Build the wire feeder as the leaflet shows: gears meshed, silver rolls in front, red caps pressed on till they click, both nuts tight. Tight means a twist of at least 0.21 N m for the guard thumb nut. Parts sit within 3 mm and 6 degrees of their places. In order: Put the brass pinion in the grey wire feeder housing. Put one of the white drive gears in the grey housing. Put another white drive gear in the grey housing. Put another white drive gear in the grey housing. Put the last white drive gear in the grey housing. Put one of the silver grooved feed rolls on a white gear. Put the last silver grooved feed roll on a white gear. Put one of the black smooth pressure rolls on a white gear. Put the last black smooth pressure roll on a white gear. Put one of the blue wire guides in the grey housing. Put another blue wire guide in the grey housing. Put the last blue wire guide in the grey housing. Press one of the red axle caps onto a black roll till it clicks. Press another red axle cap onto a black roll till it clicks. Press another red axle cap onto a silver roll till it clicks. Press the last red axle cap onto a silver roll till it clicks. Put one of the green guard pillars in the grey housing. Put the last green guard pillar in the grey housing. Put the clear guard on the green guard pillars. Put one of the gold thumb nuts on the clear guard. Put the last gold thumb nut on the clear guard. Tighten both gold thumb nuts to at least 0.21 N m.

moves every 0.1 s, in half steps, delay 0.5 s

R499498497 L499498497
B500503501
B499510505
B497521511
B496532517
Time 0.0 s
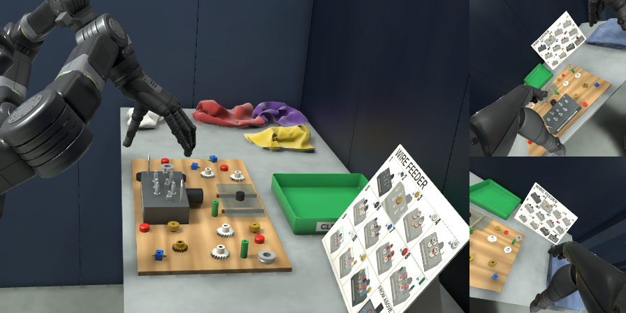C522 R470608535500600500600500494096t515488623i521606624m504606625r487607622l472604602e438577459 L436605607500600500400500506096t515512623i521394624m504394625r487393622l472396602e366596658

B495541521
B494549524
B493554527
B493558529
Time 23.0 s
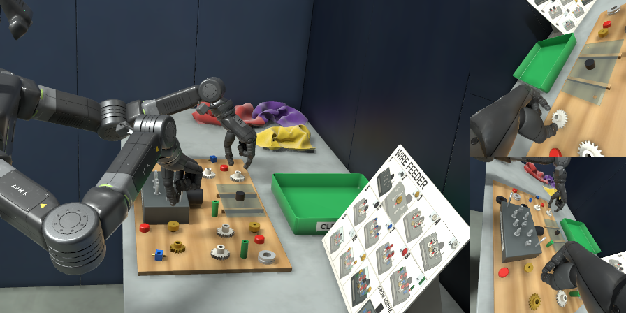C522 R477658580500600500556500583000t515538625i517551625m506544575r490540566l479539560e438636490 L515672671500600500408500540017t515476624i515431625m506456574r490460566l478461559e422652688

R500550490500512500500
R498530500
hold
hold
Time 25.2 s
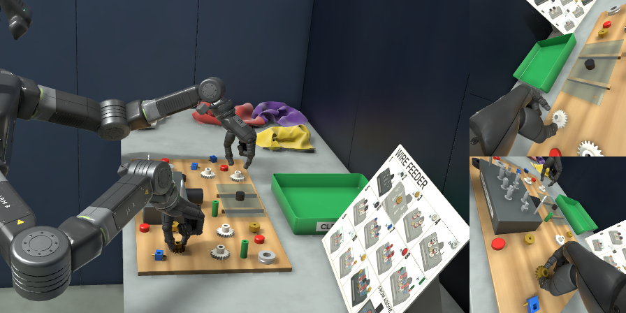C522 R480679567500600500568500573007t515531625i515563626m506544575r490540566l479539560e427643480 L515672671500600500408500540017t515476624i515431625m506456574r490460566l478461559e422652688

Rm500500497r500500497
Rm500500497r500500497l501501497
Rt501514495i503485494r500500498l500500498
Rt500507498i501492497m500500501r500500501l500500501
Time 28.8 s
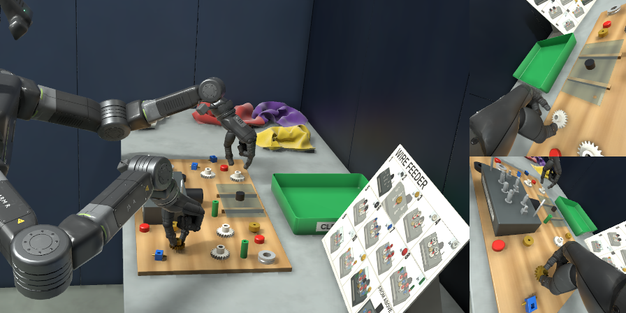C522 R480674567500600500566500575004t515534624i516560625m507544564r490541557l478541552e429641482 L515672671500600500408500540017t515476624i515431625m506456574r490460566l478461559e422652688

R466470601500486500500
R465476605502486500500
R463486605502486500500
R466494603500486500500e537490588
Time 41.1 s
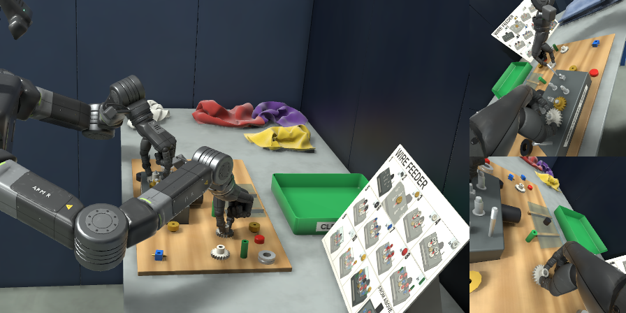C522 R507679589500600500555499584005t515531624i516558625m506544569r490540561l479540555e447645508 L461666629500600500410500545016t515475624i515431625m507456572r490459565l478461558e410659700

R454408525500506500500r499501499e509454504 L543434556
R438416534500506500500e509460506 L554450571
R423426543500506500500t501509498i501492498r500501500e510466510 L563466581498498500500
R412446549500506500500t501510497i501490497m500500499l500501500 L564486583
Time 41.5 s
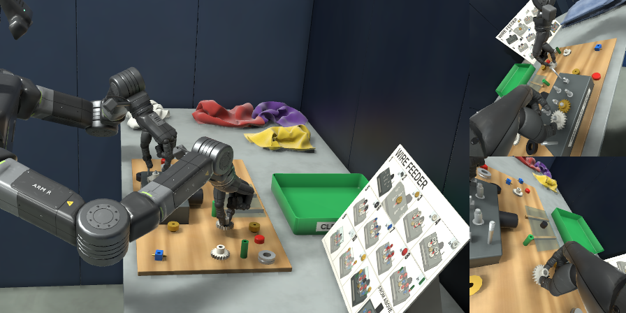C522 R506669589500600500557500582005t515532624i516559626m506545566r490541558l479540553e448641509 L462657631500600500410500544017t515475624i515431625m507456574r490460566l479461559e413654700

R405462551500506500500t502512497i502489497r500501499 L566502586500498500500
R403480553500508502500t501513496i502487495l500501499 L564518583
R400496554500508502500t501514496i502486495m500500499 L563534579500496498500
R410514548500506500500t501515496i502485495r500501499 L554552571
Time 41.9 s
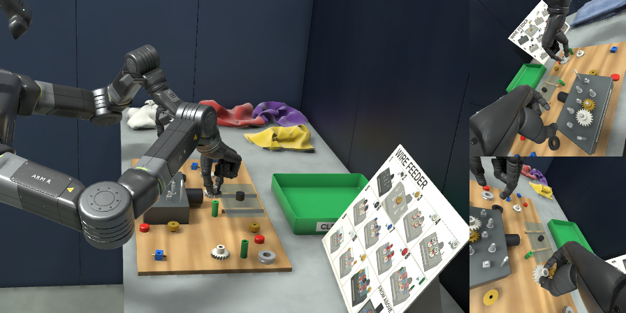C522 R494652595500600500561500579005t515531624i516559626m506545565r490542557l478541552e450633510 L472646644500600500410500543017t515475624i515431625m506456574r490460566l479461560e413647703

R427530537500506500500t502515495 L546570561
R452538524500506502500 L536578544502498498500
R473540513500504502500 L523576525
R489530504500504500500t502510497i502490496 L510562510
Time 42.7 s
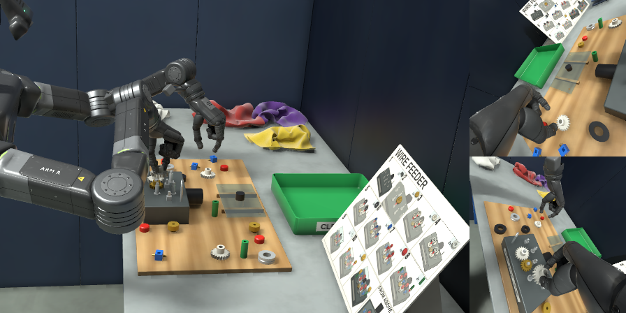C522 R464655612500600499568500573004t515532624i516559626m506545563r490543556l478542551e453633519 L494665672500600500409500540017t515475624i515431625m506456574r490460566l479461560e408652707

hold
hold
hold
hold
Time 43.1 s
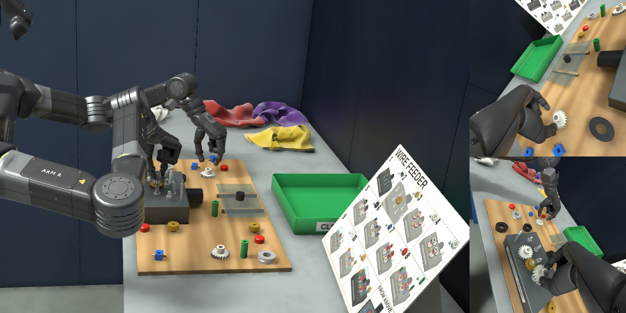C522 R463657612500600500569501573006t515531625i516559626m506544564r490542557l479542551e453634519 L494672673500600500408500540017t515475624i515431625m506456574r490460566l479461560e406655707

R498498498
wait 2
R498498498500502500500
R501498496500508500500 L498500498
R500498498500512498500 L497504497
R500502498502510498500 L497508497
R498506500 L498508500
R498510498 L498508500
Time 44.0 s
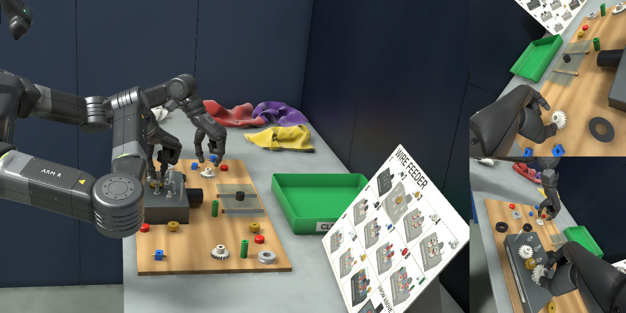C522 R463657612500600500569501573005t515531624i516559626m506545565r490542557l479541552e453634519 L494672672500600500408500540017t515475624i515431625m506456574r490460566l479461560e406655707

R498510498 L498508500
R498508498 L498508498
R498508500 L498506498
R498508500 L498506498
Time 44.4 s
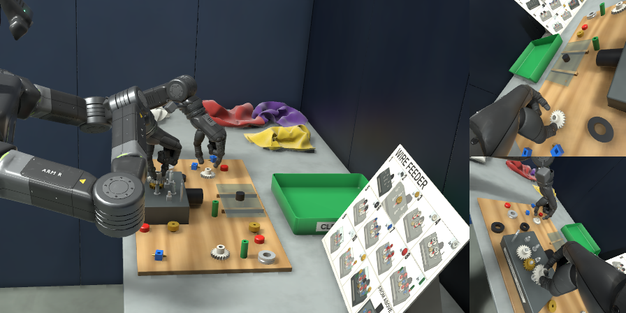C522 R464657612500600500573500568005t515531624i516559626m506545565r490542557l479541552e453635520 L494674672500600500408500540017t515475624i515431625m506456574r490460566l479461560e405656707

R498508498 L498508500
R498508498e498498498 L498508500
R498510498 L498506498
R498508498 L498502498
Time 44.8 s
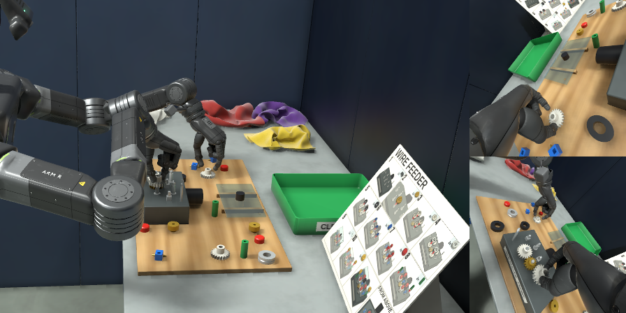C522 R464660612500600500573500568005t515531624i516559626m506545565r490542557l479541552e453636519 L494676672500600500408500540017t515475624i515431625m506456574r490460566l479461560e405657707

R498508498
R498508500
R498510500
R498510500
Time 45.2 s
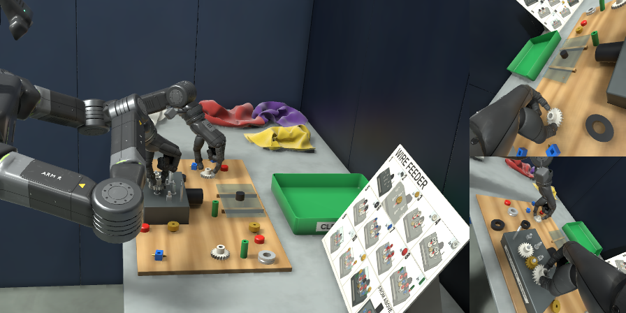C522 R464662612500600500573500568005t515531624i516559626m506545565r490542557l479541552e452636519 L494678672500600500408500540017t515475624i515431625m506456574r490460566l479461560e404658707

R498508498
R498504498
hold
hold
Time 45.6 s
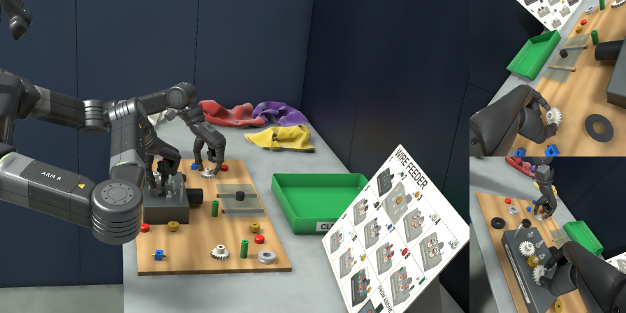C522 R464664612500600500573500568006t515531624i516559626m506545565r490542557l479541552e452638518 L494678672500600500408500540017t515475624i515431625m506456574r490460566l479461560e404658707

Rt500504499i500497499 Lt500496500i500504500
Rt500499500i500499500
Ri500501500 Li500504500
Rt500498500i500502500 Lt500497500i500505500
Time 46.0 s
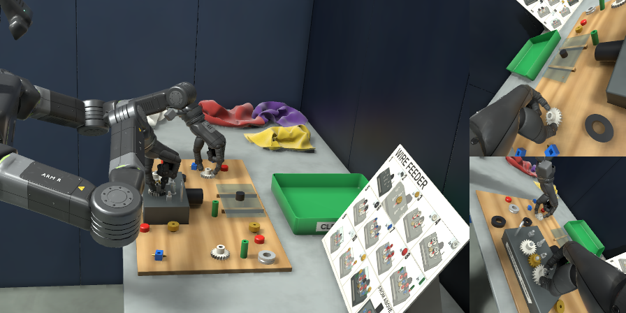C522 R464665611500600501573500568006t515531624i516559626m506545565r490542557l479541552e452638518 L494678672500600500408500540017t515475624i515431625m506456574r490460566l479461560e404658707

R498500500t500498500i500503500 Lt500497500
Rt500497500i499503500 Li500505500
Rt500493500i499509500m500499503r500498502l500499502 Lt500497500i500505500
Rt500493500i499510499m500498504r500499504l501497503 Lt500497500i500505500
Rt500497500i499510499m500500503l500499505 Lt500499500i500502499
Rt500502500i500502500m500500502r500500502 Lt501495499i501506498m500500499r500500498l500500499
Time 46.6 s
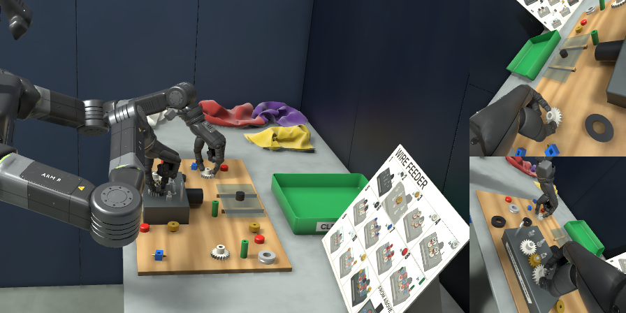C522 R464666612500600500573500568008t515529624i516560626m506545565r490542557l479541552e452638518 L494678672500600500408500540010t515471624i515436625m506456574r490460566l479461560e404658707

Ri500498500m500500502r500500502l500500502 Lt501490497i502510496m500500497r500500497l501500497
Rm500500502r500500502l500500502 Lt501488496i502511496
Rm500500502r500500502 Lt501486496i502512496m500500497r500500497l501499497
Rm500500502r500500502l500500502 Lm500500497r500500497l501500498
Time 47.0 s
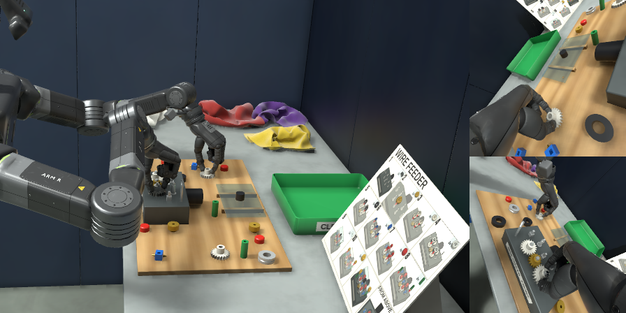C522 R464666612500600500573500568018t515523624i515569625m507543568r490541560l479539554e452639518 L494678672500600500408500540006t515469624i515440626m506456574r490460566l479461560e404658707

Rm500500502r500500502 Lm500500497l500500498
Rm500500502r500500502 Lt502492498i501508498m500500497r500500497l500500498
Rm500500502 Lt502495499i500505499m500500497l500500498
Rr500499501 Lm500500497r500499498l500499498
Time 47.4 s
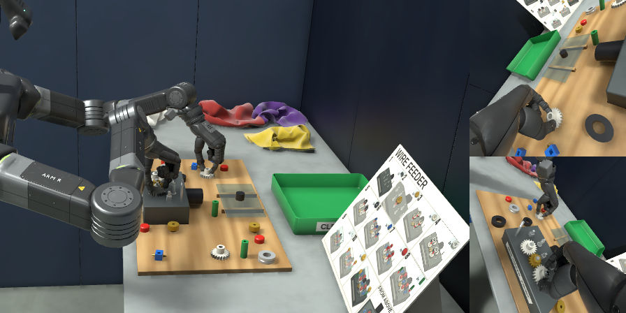C522 R464666612500600500573500568016t515525624i515569625m507543570r490541563l478539558e452638518 L494678672500600500408500540005t515468624i516441625m506456572r490460563l479461557e404658707

R498488498 L498486498i501506498m500500497
R500468498 L497468497500502498500
R506446489t500499500i500501500 L493446486r500498499
R518432473500498500500 L482432472500504500500
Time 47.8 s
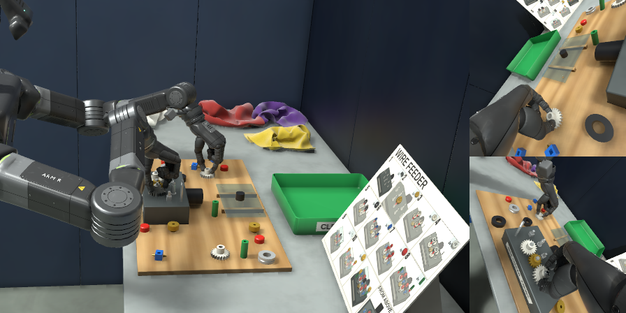C522 R464666612500600500573500568016t515525624i515569625m507543573r490541565l478539559e452638518 L494678672500600500408500540005t514468624i516441625m506456568r490460560l479460554e404658707

R537434451 L470428451502506500500
R554444430500498500500 L458430430e520474494
R565460416500496500500 L450440416500504500500t502493498
R568474410 L446450409500504502500t502491498i501507498l500499499
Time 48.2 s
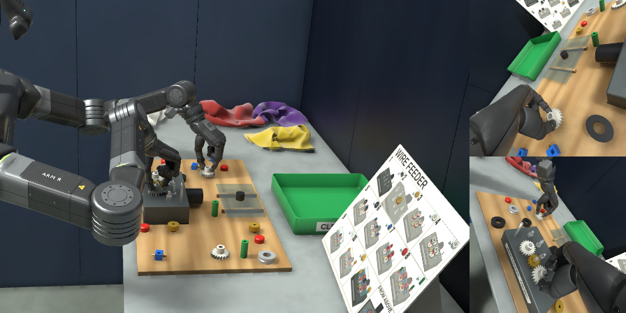C522 R464662611500600500573500568016t515525624i515569625m507543574r490540566l478539559e452636518 L494675672501600500409501540006t515469624i516441625m506455565r490459559l479459553e405656707

R571490409500498500500 L444462406500506502500t502490497i501509497m500500499r499499499
R571502409500498500500 L443470404500506500500t501489497i501510497r499499498l500499499
R570516411e470508451 L445482411500506500500t502488496i502512496m500500498l500500499
R567526414500498500500 L451492422t502486496i502513496r500500499
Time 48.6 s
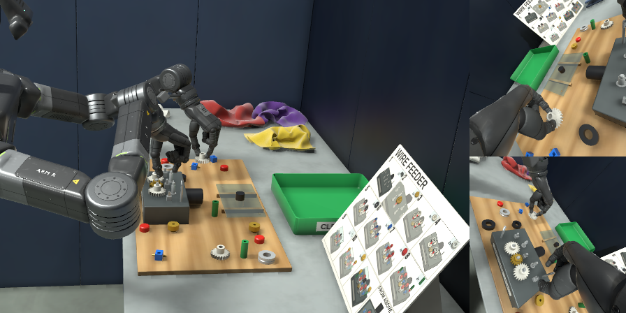C522 R473650601500600500572500569017t515524624i515570625m507543574r490540566l478539559e449631509 L487661661501600500410501543006t515469624i516441625m506456565r490458558l479459553e409651706

R564542420500498500500 L463504441500504502500i502513495
R559558427 L477516464498504502500t502487496
R545568442498498498500 L489520483
R531570460498498498500 Lt501491497i501509497m500499500
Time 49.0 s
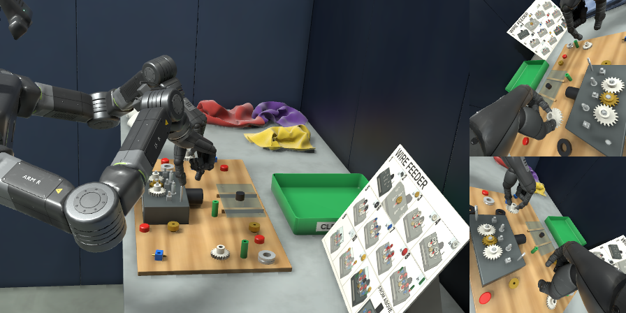C522 R488649583500600500571500571017t515524624i515570625m507543574r490540566l478539559e444632497 L477654642501600500411501546005t515468624i516441625m506455564r490457557l478458552e414651701

R514562481 L496502499500502500500t501495499i501505499
R504550493500498500500 Lm500500501r500500501
R498534500 Lm500501502l501500501
hold
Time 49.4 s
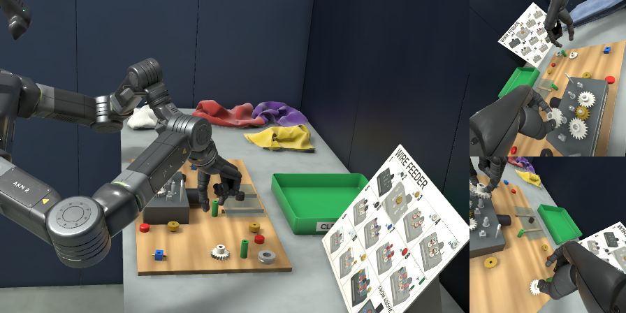C522 R501659567499600500570500572017t515524624i515570625m507543574r490540566l478539559e439637491 L471656631500600500413500549004t515468624i516441625m506455563r490457556l478458551e416653698

R498502502
hold
hold
hold
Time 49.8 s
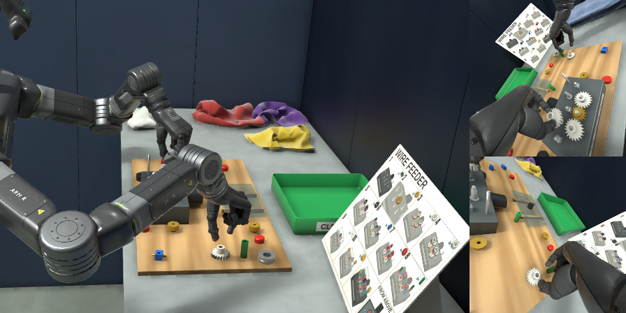C522 R505671563500600500569500573017t515524624i515570625m507543574r490540566l478539559e437641490 L470657630500600500413500549006t515468624i516440626m506455563r490457557l478458551e415653698

hold
R497496503 L499498504
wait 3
L498498502500496500500
R498502502 L498498502500484500500
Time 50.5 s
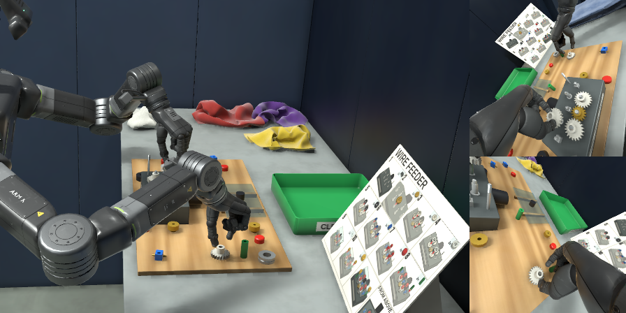C522 R505672563500600500569500573017t515524624i515570625m507543574r490540566l478539559e437641490 L470657631500600500413500549005t515468624i516440626m506456564r490457557l478458552e415653698

R498506502 L498498502500474500500
R498508502 L498502502500478498500
R498508500 L498506502
R498508500 L498510502
R498508502 L498510502
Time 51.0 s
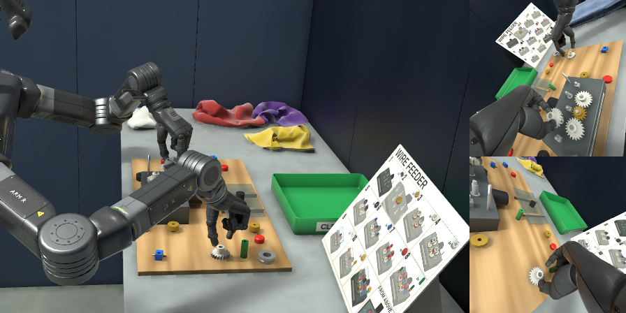C522 R504672563500600500569500573017t515524624i515570625m507543574r490540566l478539559e437641490 L470657631500600500412500547005t515468624i516440626m506456564r490457557l478458552e415653698

R498506502 L498510502
R498506502 L498510502
R498508500 L498512502
R498508502 L498512500
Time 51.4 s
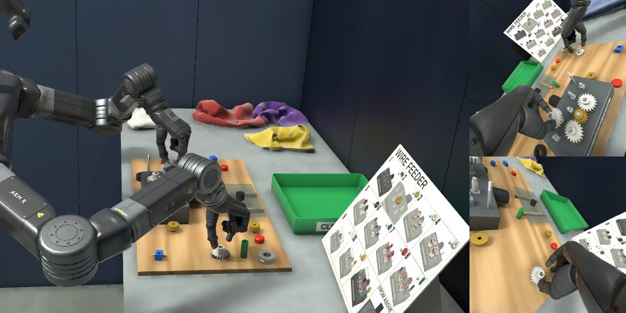C522 R504674563500600500568500573017t515524624i515570625m507543574r490540566l478539559e436642490 L470658631501600500407500536005t515468624i516440626m506456564r490457557l478458552e415654697

R498508502 L498510500
R498506502 L498508502
L498510502
L498510502
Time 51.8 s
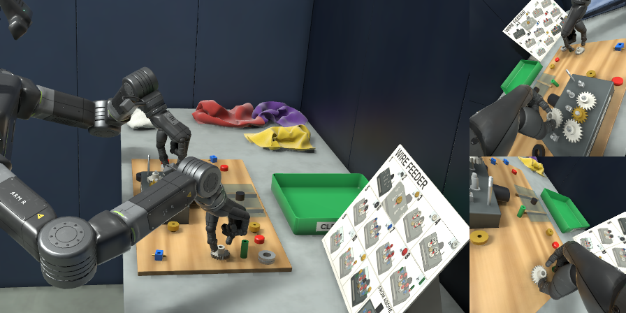C522 R504676563500600500568500573017t515524624i515570625m507543574r490540566l478539559e436643490 L470661631501600500407500536005t515468624i516440626m506456564r490457557l478458552e414655697

L498510502
L500510502
hold
hold
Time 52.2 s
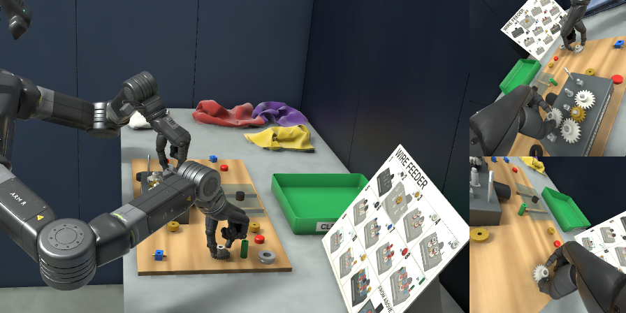C522 R504678563500600500568500573017t515524624i515570625m507543574r490540566l478539559e436644490 L470663631501600500407500536005t515468624i516440626m506456564r490457557l478458552e413657698

hold
Rt500505500i500496500 Lt501497499i500503499
Lt499500500i500501500
Rt500505500 Lt500501500i500499500
